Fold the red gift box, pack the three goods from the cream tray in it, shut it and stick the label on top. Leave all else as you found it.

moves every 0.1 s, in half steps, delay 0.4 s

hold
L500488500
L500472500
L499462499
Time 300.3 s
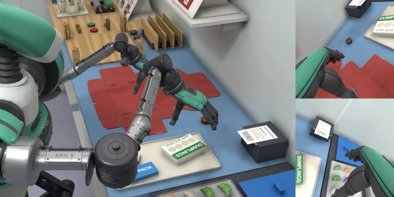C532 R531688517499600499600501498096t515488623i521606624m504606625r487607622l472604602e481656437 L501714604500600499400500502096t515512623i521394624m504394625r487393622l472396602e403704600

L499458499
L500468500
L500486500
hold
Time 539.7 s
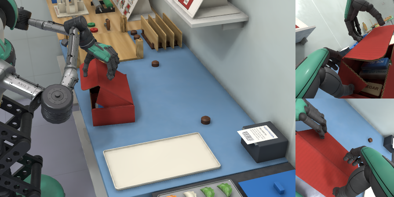C532 R450700613480598493594521528073t516503624i521591625m504591625r488591622l472593608e430678528 L456713648535577448439562550052t514486624i521419625m504420625r487419622l472417609e351687725

L515492513507506502500
L529484524511512503500
L536482523514516503500e547496496
L538484513517518503500t500501500i500499500e555496491
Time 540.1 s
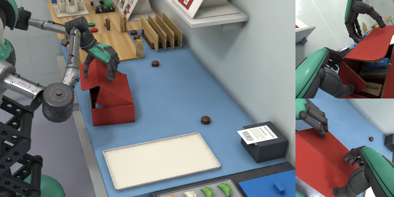C532 R450701613479598492594522528073t516503624i521591625m504591625r488591622l472593608e431677529 L456713648535577448440562550052t515487624i521420625m504420625r487419622l472417609e351687725

L541484510517518503500i500496500
R500500500 L541486508517518503500
L541494499518518505500t500501500
L543496489520520506500
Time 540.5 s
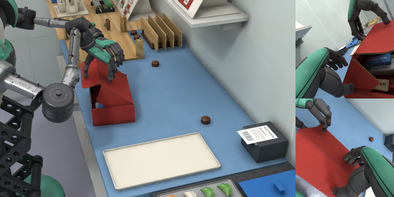C532 R451701613480598492594522528073t516503624i521591625m504591625r488591622l472593608e431677529 L462711652529582451444556561048t515485624i521424625m504420625r487419622l472417609e357687724

L544498485521522505500
L543500481521522505500
L534504472520518503500
L527510465517518503500
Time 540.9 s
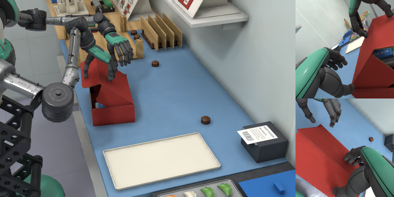C532 R451701613480598492594522528073t516503624i521591625m504591625r488591622l472593608e431677529 L470709653520589459452545575051t515486624i521420625m504420625r487419622l472417609e371688720

L525514459517518503500
L526516455517516503500
L529524441517516503500
R499502499501500499500t499503500i500497500m500497500r500498500l501498501 L532534427517516503500
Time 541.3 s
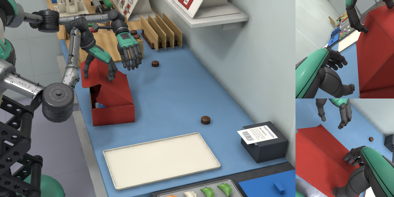C532 R451701613480598492594522528073t516503624i521591625m504591625r488591622l472593608e431677529 L478710648511595471464531588051t515486624i521420625m504420625r487419622l472417609e388686711

R497508497504500487500t500505500i500498500m500499500 L522550431513512502500
R494514497509500477500t500510500i500495500m500497500 L506564446507508502500
R493516498512500472500t500510500i500495500m500497500 L492562469e500518483
R493518498512500469500t500508500r500495500l500495501 L483548486
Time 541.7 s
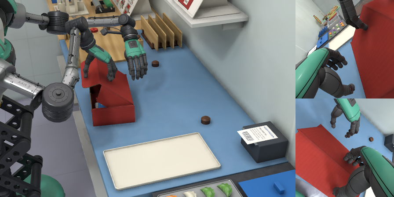C532 R451701613480598492594521528073t516503624i521591625m504591625r488591622l472593608e431677529 L484715637504598482475519595052t515486624i521420625m504420625r487419622l472417609e400683700

R496520499512498469500 L487526496
R499522499512496469500t500507500i500495500m500497500r500493500l500493500
R503518500512496472500t501507500
R508516500510494476500t501508500i500497500m500497500r500495500l500497500
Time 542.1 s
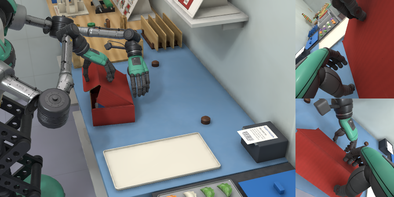C532 R450703613497600499596503529064t515508624i521587625m504588625r488589622l473591609e428679525 L485728627502599487480514597052t515486624i521420625m504420625r487419622l472417609e406685690

R511512500509494483500t501508500i500497500m500497500l500498500
R513510502506494486500r500497500
R513508502506492489500t500506500
R513506502504492490500
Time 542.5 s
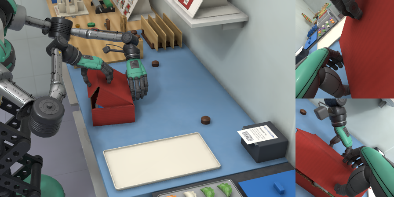C532 R451707613518598508593480530058t515511624i521583625m504585625r488582622l473583609e424682518 L484730627503599486480514597052t515486624i521420625m504420625r487419622l472417609e404686690

hold
Li500499500
hold
hold
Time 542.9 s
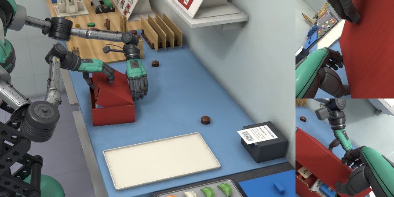C532 R453708613527595514589470534052t515514624i521580625m504582625r488579622l473581609e420683513 L484730627503599486480514597052t515486624i521420625m504420625r487419622l472417609e404686690

hold
R500500500500500500500
hold
Rt500506499i500496500m500496500r500497500l500497500 Li501500500
hold
Ri500497500m500497500l500497500
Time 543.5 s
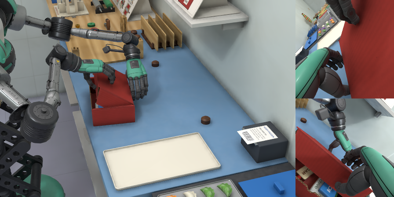C532 R454709613528595514588469535052t516515624i521580625m504582625r488578622l473581609e420683512 L484730627503599486480514597052t515486624i521420625m504420625r487419622l472417609e404686691

hold
R506502500
R509506497500500497500 L500502500
R509506497t500504500i500499500
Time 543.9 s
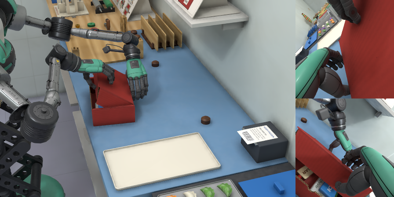C532 R454709613528595514588469535048t515516624i521579625m504580625r488576622l473579609e420683512 L484730627503599486480514597052t515486624i521420625m504420625r487419622l472417609e404686691

Rt499503500m500501500
Rt499501500i500501500
Rt499500500
hold
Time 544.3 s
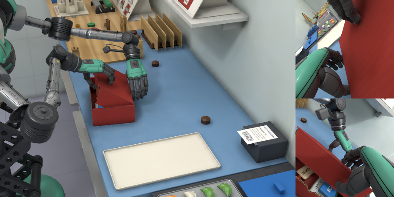C532 R454709613528595515588468535047t516516624i521578625m504579625r488576622l473577609e419683512 L484730627503599486480514597052t515486624i521420625m504420625r487419622l472417609e404686690

R504504499500498497500t499505500i500498500m500499500
R504504499t499507500
R503508497500498497500
R501512499501498499500t499505500
R497514500i500498500
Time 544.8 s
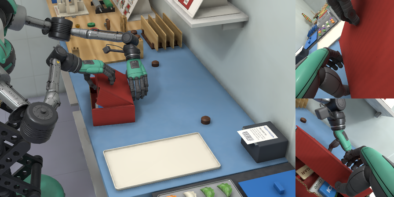C532 R454709613528595515588468535049t516515624i521579625m504580625r488576622l473577609e419683512 L484730627502599486480514597052t515486624i521420625m504420625r487419622l472417609e404686690

R496512499
R496512499t499506499i500495500m500497500r500497500l500497500
R496514499499500501500t499505500i500496500m500498500r500498500l500498500
R496514499497502503500t500501500i500499500m500499500r500500499l499500500
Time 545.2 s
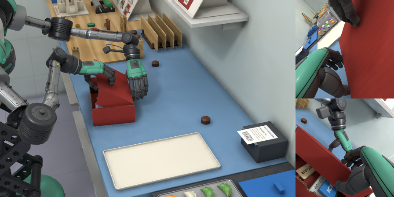C532 R454710613530594516587467536046t516517624i521578625m504579625r488576622l473577609e418683511 L484730627503599486480514597052t515486624i521419625m504420625r487419622l472417609e404686690

R496514499497502506500t500501500r500501500l500502500
R496514499496502507500t500501500i500500499m500500499r500502500
R496516499i500499500m500499500 Li500501501
R496516499t498505499m500499500
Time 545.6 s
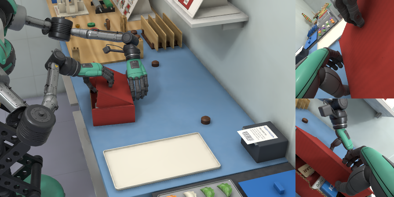C532 R453712613530594516587466536047t516517624i521578625m504579625r488574622l473575609e417684510 L484730627502599486480514597052t515486624i521420625m504420625r487419622l472417609e404686690

R497514500499500504500t499511499i500496501m500497501r500499500l500499500
R500510500i500496500m500497500 Li500501500
hold
hold
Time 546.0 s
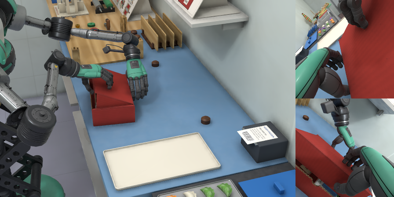C532 R452714613528595514588469536054t517512625i521580625m504581625r488575622l473577609e417685511 L484730627502599486480514597052t515486624i521419625m504420625r487419622l472417609e404686690

hold
Li501500499
R497508497496500504500t500506499i500498500m500498500
R489514494491498508500t500501500i500499500m500499500
